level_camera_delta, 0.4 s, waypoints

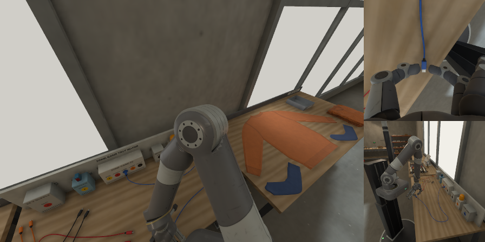R -76 853 150, 5 100 -4, 79 -6 -61, 17, tips 0 -21 158, 30 125 157, 0 19 160, -30 125 157. Base. Camera 899, 0 64 77, 100 0 0

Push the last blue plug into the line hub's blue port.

R505538502499497499501t500500501i500500500m500500500r500500500 B500500500
